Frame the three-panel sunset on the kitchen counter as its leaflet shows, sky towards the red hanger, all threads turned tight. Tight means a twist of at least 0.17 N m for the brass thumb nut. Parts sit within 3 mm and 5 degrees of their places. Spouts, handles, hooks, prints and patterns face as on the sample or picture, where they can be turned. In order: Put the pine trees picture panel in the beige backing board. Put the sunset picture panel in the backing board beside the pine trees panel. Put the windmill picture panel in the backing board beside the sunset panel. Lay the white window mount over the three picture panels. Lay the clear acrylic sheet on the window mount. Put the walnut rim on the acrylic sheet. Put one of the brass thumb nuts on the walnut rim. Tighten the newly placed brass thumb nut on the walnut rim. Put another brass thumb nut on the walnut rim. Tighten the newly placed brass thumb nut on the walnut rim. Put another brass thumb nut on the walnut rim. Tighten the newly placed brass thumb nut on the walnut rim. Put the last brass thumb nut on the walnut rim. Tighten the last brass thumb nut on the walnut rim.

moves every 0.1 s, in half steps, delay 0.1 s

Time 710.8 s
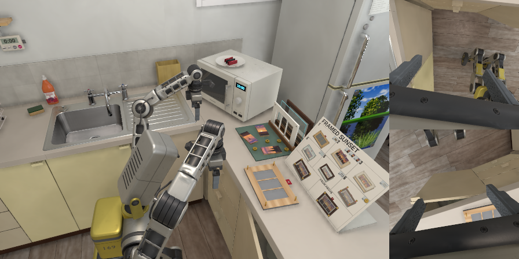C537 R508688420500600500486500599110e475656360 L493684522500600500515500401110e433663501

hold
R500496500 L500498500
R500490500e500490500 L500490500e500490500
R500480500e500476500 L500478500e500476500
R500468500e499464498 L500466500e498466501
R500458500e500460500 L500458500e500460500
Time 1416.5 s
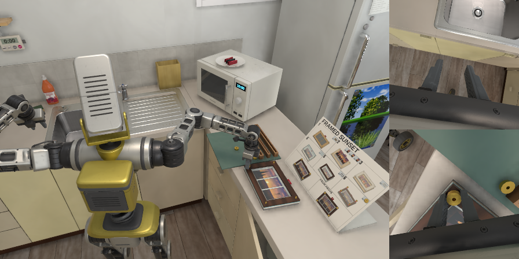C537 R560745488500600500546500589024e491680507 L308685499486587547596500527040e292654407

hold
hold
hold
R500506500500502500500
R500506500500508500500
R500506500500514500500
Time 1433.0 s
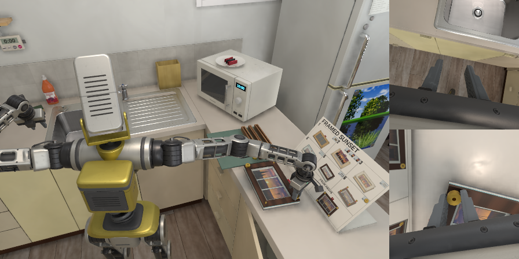C537 R607744438500600500418500442024e539686461 L308685499486587547596500527040e292654407

R500500500500606500500
R500500500500614500500
R500500500500616500500e499492503
R500500500500618500500
R500500500500618500500
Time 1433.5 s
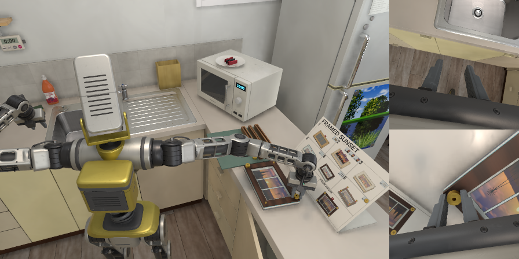C537 R607744438500600500407500538024e539685462 L308685499486587547596500527040e292654407

R500500500500618500500
R500500500498618501500
R500500500498618501500
R500500500500616500500e501490502
R500500500500616500500
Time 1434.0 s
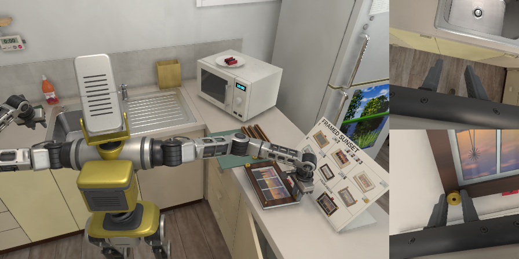C537 R607744438500600500491500600024e539684462 L308685499486587547596500527040e292654407

R500502500500618500500
R500502500500618500500
R501502502500618500500
R501502502500618500500
R501502502500616500500
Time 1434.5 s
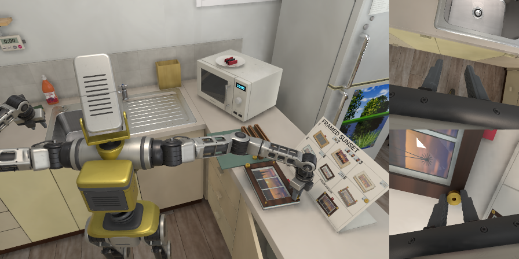C537 R607744438500600500585500553024e539683462 L308685499486587547596500527040e292654407

R501502502500616500500
R501502502500618500500e501492502
R501502502500618500500
R501502502500616500500
R501502502500616500500
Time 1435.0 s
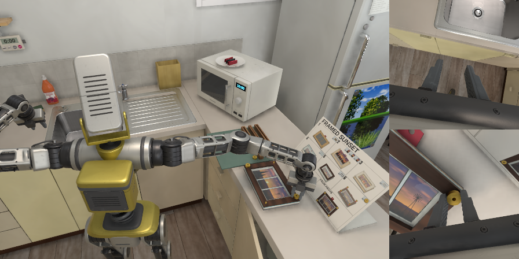C537 R607745438500600500586500449024e539682462 L308685499486587547596500527040e292654407

R501502502500618500500
R501502502500618500500
R501502502500614500500
R501502502500594500500
R500502500500570500500
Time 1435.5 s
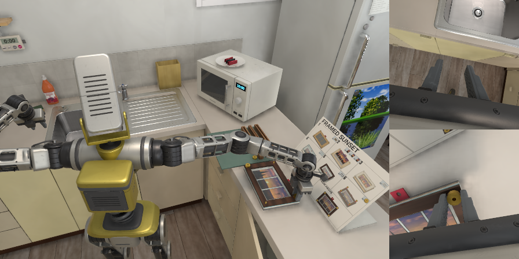C537 R607745438500600500497500400024e539682462 L308685499486587547596500527040e292654407

R500502500500540500500
R501502502500510500511
R501502502500476500500e504494498
R500500500500446500500
R499498498500414500500
